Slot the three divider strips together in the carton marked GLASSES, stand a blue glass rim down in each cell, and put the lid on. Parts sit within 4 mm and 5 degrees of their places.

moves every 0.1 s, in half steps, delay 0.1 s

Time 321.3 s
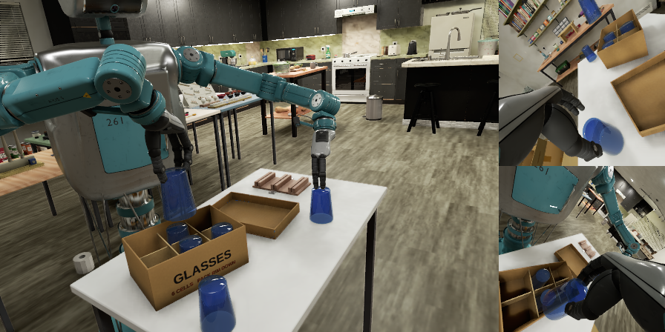C519 R452557406501600499527501596045t515515625i521575625m504575625e379518396 L542592473499600500521500598070t515496624i522412625m504411625e516535558

R454570491501478501500e476532495
R479556495e489526500
R494532500
R497510500
hold
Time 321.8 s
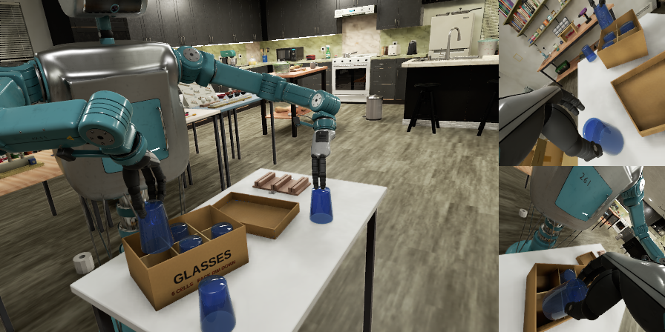C519 R443570404500600500514500599045t515515625i521575625m504575625e375523396 L542592473500600500521500598070t515496624i522412625m504411625e516535558

hold
hold
R503506503499498501500 L500516500t500495500i500504500m500504500
R504514504497498500500 L500532497500502497500m501502500
R501520501 L500540497t500498500i500502500
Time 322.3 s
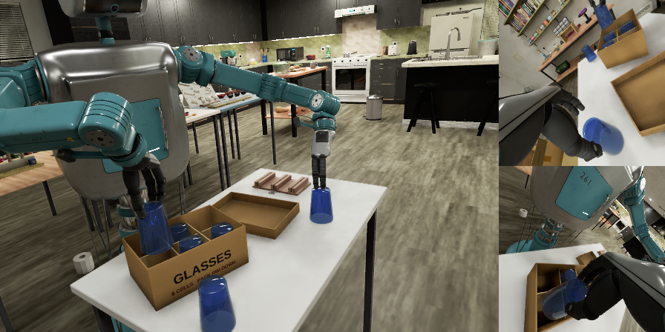C519 R443572405500600499513501599045t515515625i521575625m504575625e376524396 L542594473500600500521500598066t515494624i522413625m504413625e516537557

R500522497 L499534499t500498500i500502500m500501500
R499524490 L499520501t500491500i499506500m500504500
R499522487 Lt500498500i500502500m500501500
R499522490 Lt500501500i500499500m500501500
R499524496 L500500500
